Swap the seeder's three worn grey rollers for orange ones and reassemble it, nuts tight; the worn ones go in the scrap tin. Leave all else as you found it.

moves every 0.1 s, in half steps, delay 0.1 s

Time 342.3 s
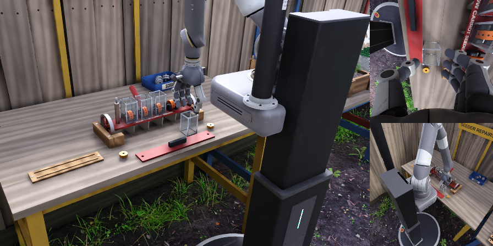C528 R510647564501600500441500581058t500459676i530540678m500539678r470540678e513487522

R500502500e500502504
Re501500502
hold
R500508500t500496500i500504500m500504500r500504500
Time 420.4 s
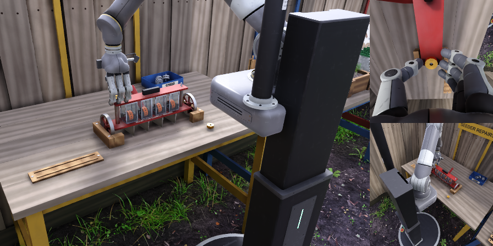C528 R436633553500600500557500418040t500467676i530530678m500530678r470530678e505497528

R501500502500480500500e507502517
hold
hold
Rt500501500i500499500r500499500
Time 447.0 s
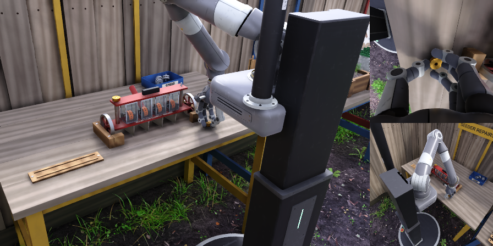C528 R534671575500600500441500581024t500485672i530509673m500533680r470508673e486527533

R500430500500454500500t500501501i500507503m500481495r500506503e520436470
R500412500499442498500t500497502i500508503m500484496r500508503
R497400499499434498500i500506502
R497396502500428500500t500501500i500504501m500488497r500504502
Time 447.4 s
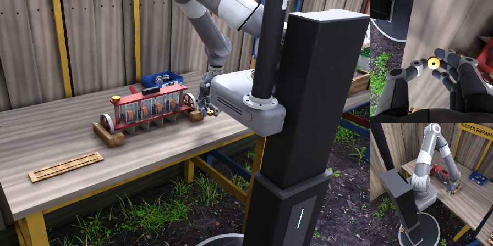C528 R534654575500600500415500553026t500478675i530516676m500528679r470515676e491513527

R492396507500422500500e564406450
R483406514499416498500e560424452
R471420521499412498500t500503499r500501500e557438463
R461438529499412498500i500501501m500492498e548456480
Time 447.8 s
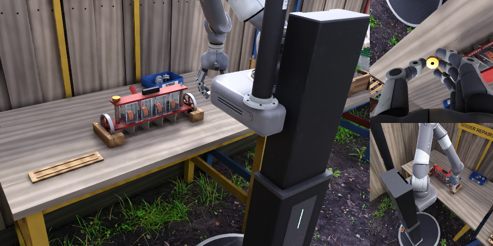C528 R531633577500600500400500495027t500476676i530518677m500526679r470518677e505492517

R453452536499412498500r500501500e536470495
R443466541500412500500i500501500m500491497e527482508
R438476544500412500500e537482529
R435484548500414500500e549482550
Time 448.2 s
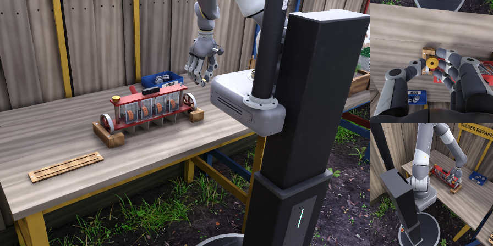C528 R520623585500600500426500433027t500475676i530519677m500525679r470518677e514484515

R433486552500416500500t500505498e550486559
R437490547500422500500t500507498i500499500m500490498r500499500e541494557
R444492539501432502500e534500552
R457494529501446502500t500508498i500498500m500489497e527502540
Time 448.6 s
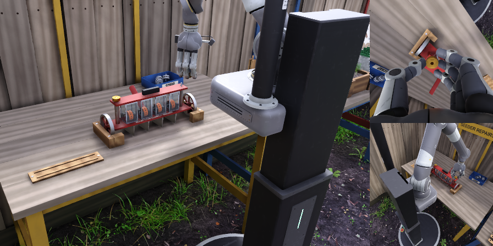C528 R506621595501600500479500402027t500476676i530519677m500525679r470518677e523482526

R471496521501462502500r500499500e526500534
R485498511501482502500t500506498m500491497e519500521
Rt500504498i500501500r500501500
R499498498t500503499i500502500m500492498
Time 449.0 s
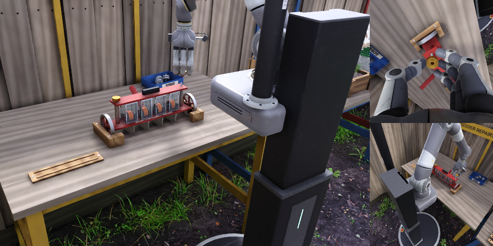C528 R501620600500600500502500400026t500476676i530518677m500526679r470517677e528482534

Rm500493498
R500504500t500505499m500491497
R498520501t500507498i500499500m500490497r500499500e500508516
R497536502e501514530
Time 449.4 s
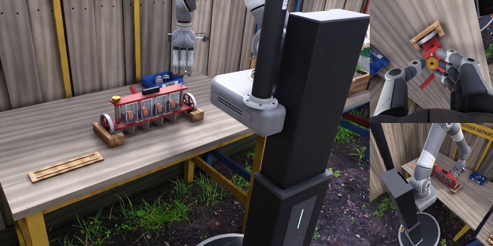C528 R501621599500600501502501400027t500475676i530519677m500525679r470518677e528482534

R497536502e500514528
R498526501498498501500e500510521
R501514497t500506498m500491498e503506514
R502510499t500505498m500492498e506504510
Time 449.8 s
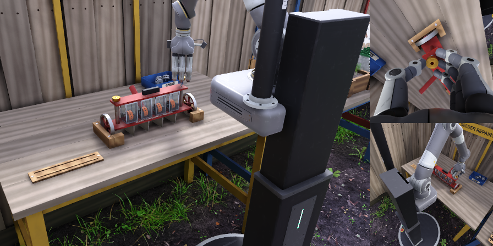C528 R500628600500600500503500400026t500476676i530518677m500525679r470517677e528485539

R500508500i500501500r500501500e508502509
R501508502t500504499e508502509
R500508500m500490497e506502510
R500508500t500506499e506502510
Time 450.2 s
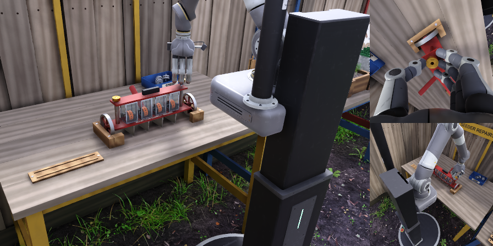C528 R500630600500600500503500400027t500476676i530519677m500525679r470518677e530486542

R500510500t500506498i500499500r500499500e506504510
R500512500e504506511
R500508500m500491497e502504508
Re501500502
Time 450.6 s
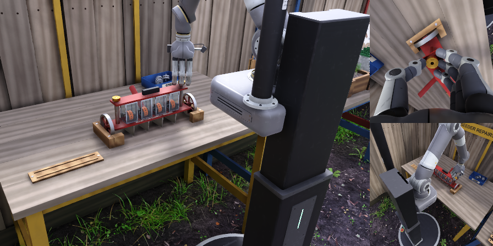C528 R500632600500600500503500400026t500476676i530518677m500525679r470518677e531487544

R500500500t500504499i500501500m500492498r500501500
hold
R502500499500506500500
R502500499500526500500e505498502
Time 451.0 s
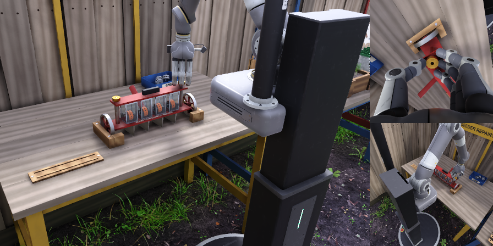C528 R500632600500600500502500400027t500476676i530519677m500526679r470518677e531487545

R502500499500552500500m500490497
R502500499500578500500
R502500499500594500500
R501500497500602500500
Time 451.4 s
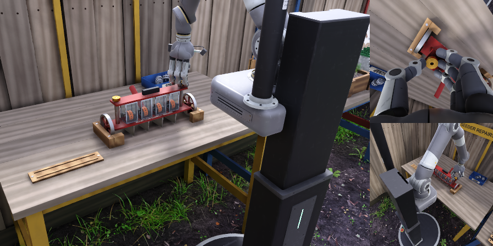C528 R500632599500600500458500409026t500476676i530519677m500525679r470518677e529487544

R501500497500604500500
R501502497500602500500
R501502497500602500500e461510476
R501500497500604500500
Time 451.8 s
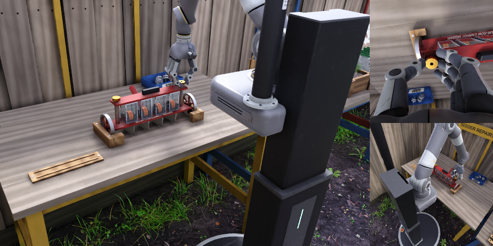C528 R501633599500600500406500466025t500475676i530519677m500524679r470518677e523488539

R501502497499604498500
R499502498500602500500t500506498
R499500498500602500500m500492498e460518474
R499502498500602500500
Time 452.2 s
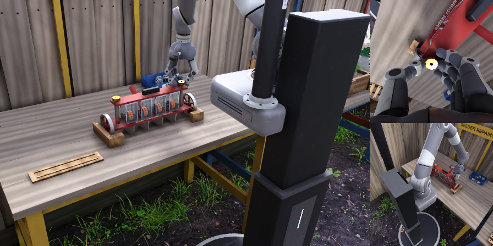C528 R501633599500600500410500543025t500475676i530519677m500524678r470518677e515490534

R499502498500602500500i500499500r500499500
R499502498500602500500e459524473
R499502498500604500500
R497502499500604500500m500492498
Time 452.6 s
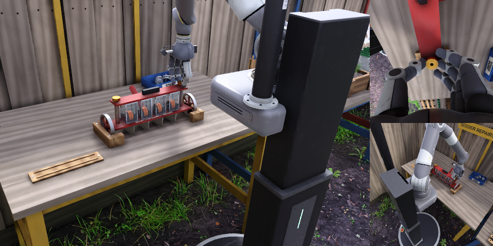C528 R500633599500600500466500594025t500476676i530519677m500524679r470518677e506495528

R497502499500602500500e455536473
R497502499500602500500t500505499
R497502499500602500500i500501500m500493498r500501500
R499502498498602501500t500504499e457544474
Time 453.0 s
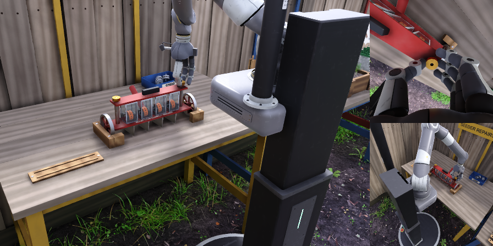C528 R500633599500600500543500590025t500476676i530518677m500525679r470517677e497502521

R500502500498602501500
R498502501500602500500t500503499m500493498
R500502500500604500500
R500502500500604500500
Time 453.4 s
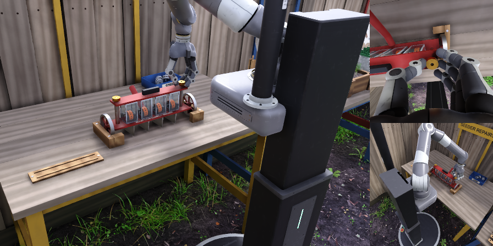C528 R500633599500600500594500533026t500476676i530519677m500525679r470518677e488512516

R500502500500602500500m500492498e467558478
R500502500500602500500t500504499
R500502500498602501500
R500502500498604501500
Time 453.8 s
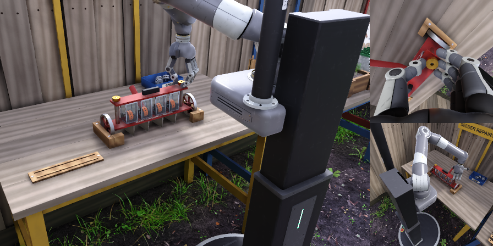C528 R500633599500600500590500457026t500476676i530519677m500525679r470518677e481523511

R500502500500604500500
R500502500500602500500e478564485
R500502500500602500500
R500502500500604500500
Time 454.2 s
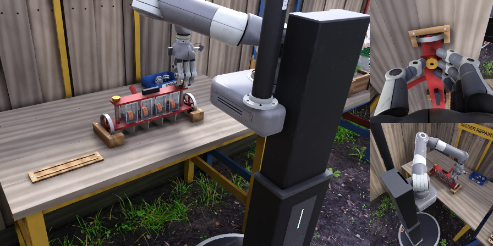C528 R500633599500600500533500406026t500476676i530519677m500525679r470518677e476536508

R502502499500600500500e487562493
R502502499498586501500e489564497
R500502500498566501500
R500502500500536500500
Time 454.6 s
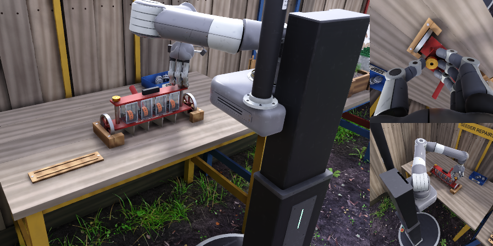C528 R500633599500600500465500406026t500476676i530519677m500524679r470518677e473550505

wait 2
Rt500503499m500495498
Rt500501500m500498500
Rt500499500i500501500m500501500r500501500
R500502500500500500500t500498500i500503500m500502500r500503500
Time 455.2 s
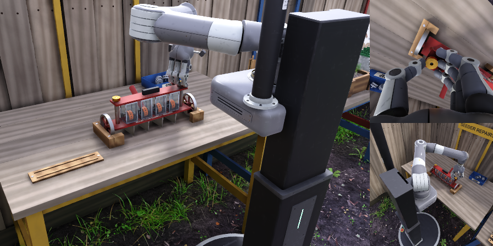C528 R500633599500600500456500410027t500475677i530519677m500525679r470518677e472553505

Rt500497500i500504500m500504500r500504500
Rt500496500i500505500m500505500r500505500
Rt500493499i500508500m500505499r500509500
Rt500495499
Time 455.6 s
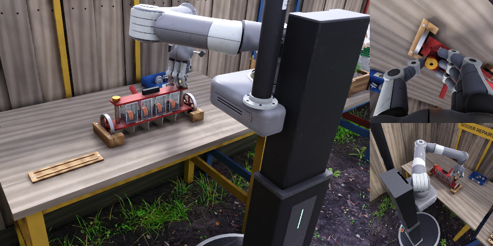C528 R500633599500600500455500410035t500471677i530524677m500529679r470523677e472553505

Ri500505501m500501500r500506501
hold
R500498500500496500500
R500498500500474500500
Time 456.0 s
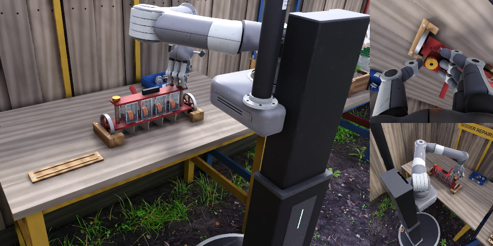C528 R500633599500600500456500410041t500467676i530530678m500531678r470530678e472553505

R500500500500446500500
R501500497500420500500
R501500497500402500500
R499500498500394500500e513444511
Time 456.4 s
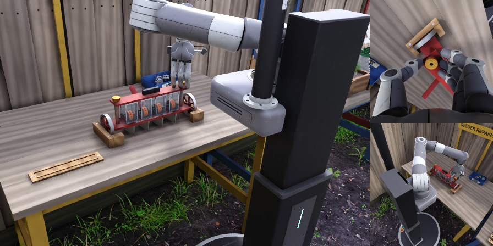C528 R500633599500600500502500400041t500467676i530530678m500531678r470530678e473546506

R500500500500394500500
R500500500500394500500
R500498500500394500500
R500498500500394500500e521446513
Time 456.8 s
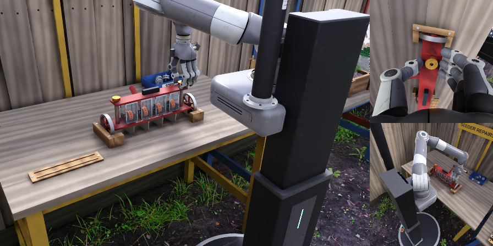C528 R500633599500600500574500432041t500467676i530530678m500531678r470530678e477533508

R500500500502394499500
R502500499500394500500
R502498499500394500500
R501500502500394500500e531450522
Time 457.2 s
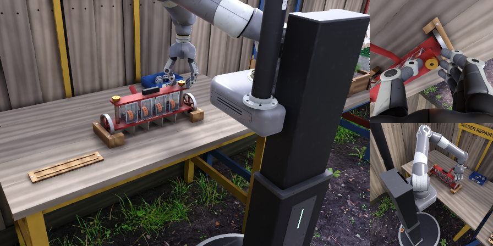C528 R500633599500600500600500507041t500467676i530530678m500531678r470530678e482521512

R500500500500394500500
R500500500500394500500
R500500500500394500500e537456525
R500500500500396500500
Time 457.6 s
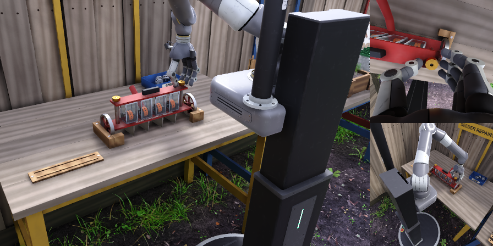C528 R500633599500600500563500577041t500467676i530530678m500531678r470530678e490509518

R500498500500396500500
R500498500500394500500e541462527
R500500500500394500500
R500500500500394500500
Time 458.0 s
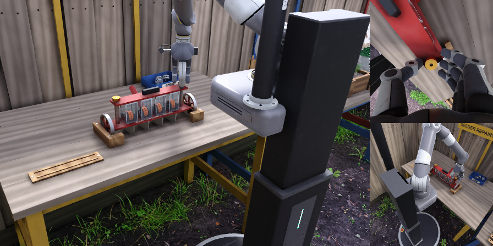C528 R500633599500600500488500599041t500467676i530530678m500531678r470530678e499500524

R500500500500394500500e541472527
R502500499500394500500
R500500500500394500500
R500498500500396500500e538482527
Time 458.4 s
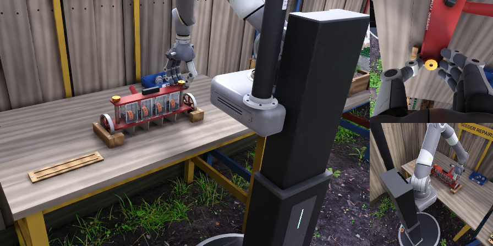C528 R500634599500600500419500559041t500467676i530530678m500531678r470530678e508494530

R500498500500394500500
R500500500500394500500
R500500500500394500500
R502500499500394500500e531490522
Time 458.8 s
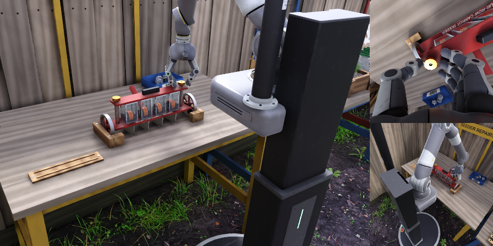C528 R500633599500600500402500482041t500467676i530530678m500531678r470530678e517490536

R502498499500396500500
R499500498500396500500
R500500500500394500500
R501500502500394500500
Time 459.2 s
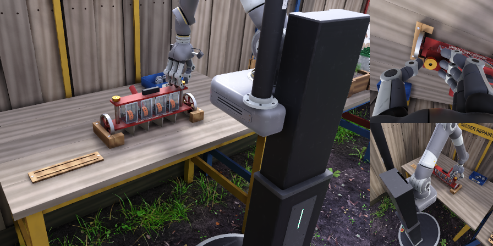C528 R500633599500600500445500417041t500467676i530530678m500531678r470530678e525488541

R501500502500398500500
R499500503500412500500
R499500503500432500500e539500528
R500500500500464500500
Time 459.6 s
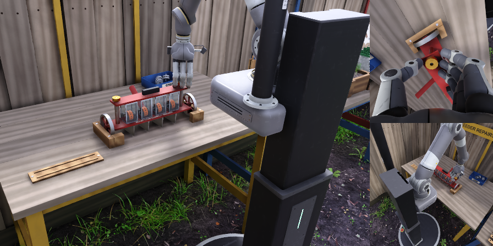C528 R500633599500600500514500401041t500467676i530530678m500531678r470530678e533487546

R501500502500490500500
hold
hold
Rt500504500i500496500m500495500r500495500
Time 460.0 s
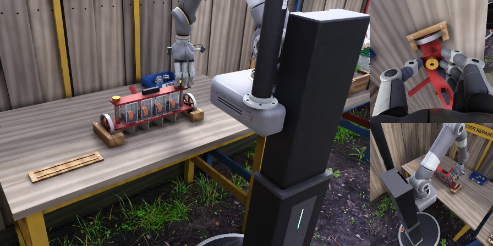C528 R500633599500600500524500403041t500467676i530530678m500531678r470530678e536487549

Rt500510500i500495500m500494500
Rt500505500i500495500m500494500r500494500
Rt500505500i500495500m500494500r500494500
Rt500504500i500495500m500499499r500495500
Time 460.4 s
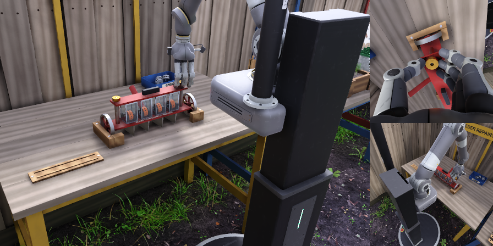C528 R500633599500600500523500403030t500473676i530525678m500526679r470525678e536487549

Rt500503499i500499499m500497498r500499499
Rt500511496i500496498m500492497r500496498
Rt500517493i500493497m500488496r500493497
R500498500500504500500t500511496i500496499m500491498r500496499
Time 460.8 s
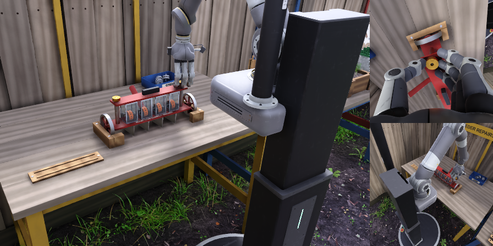C528 R500634599500600500523500403026t500477675i530521677m500526678r470520677e536487549

R501498497500526500500t500507498i500499500r500499500e511500503
R501498497500552500500t500508498m500489498
R502498496500578500500t500510497i500499500m500489497r500499500
R502498496500596500500t500512496m500489497
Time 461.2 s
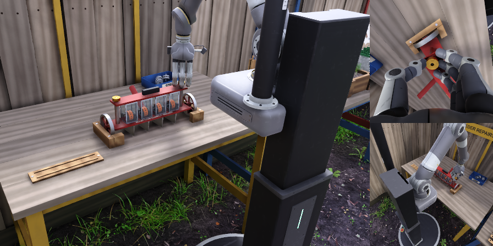C528 R500633600500600500496500400026t500477675i530518676m500526679r470517676e537487549

R502500496500602500500
R502500496500604500500t500514495i500497500m500487497r500497500
R500498496500604500500i500498500
R500498496500604500500t500512496i500499500m500488497r500499500e462502473
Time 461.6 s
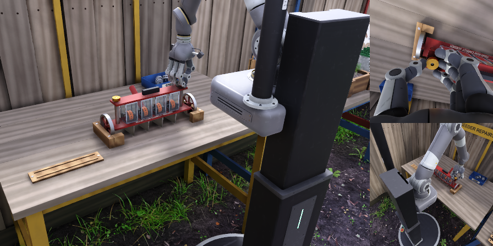C528 R501634600500600500427500432025t500478675i530516676m500526679r470515676e531487545

R500500496500604500500t500510497i500501500m500490497r500501500
R499500494500604500500t500508498i500502501m500491498r500503501
R498498497500604500500t500506498i500503501m500492498r500503501
R498500497499604498500t500505498i500503501r500503501
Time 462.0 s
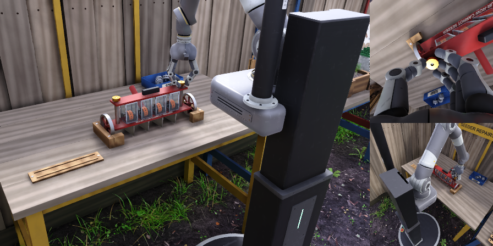C528 R501633599499600500400499503026t500477676i530517676m500526679r470516677e524488540

R498500497499604498500m500493498e459512473
R498500497500604500500t500504498i500502500r500502500
R498500497500604500500m500492498
R496500498500604500500t500506498e457518469
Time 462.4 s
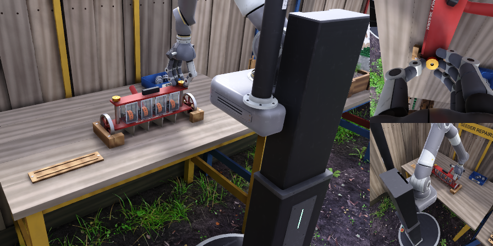C528 R501633599500600500432500573026t500476676i530519677m500526679r470518677e516490535

R496500498500604500500t500509497i500498499m500490497r500498499
R496498498500604500500t500511496i500497499m500489497r500497499
R497498499500604500500t500511496
R497500499500604500500e455530468
